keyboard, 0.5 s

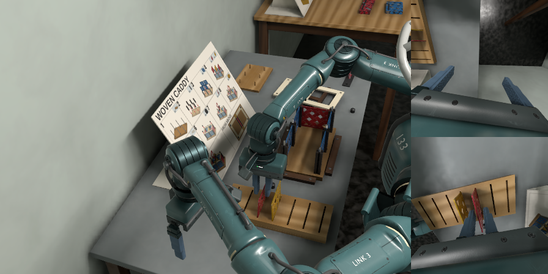R 83 870 826, 0 100 1, -93 -1 36, 19. L -73 739 594, 0 100 0, -55 0 -84, 110. Base. Camera 954, -5 63 77, 100 8 0

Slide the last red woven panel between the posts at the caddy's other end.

R> f6
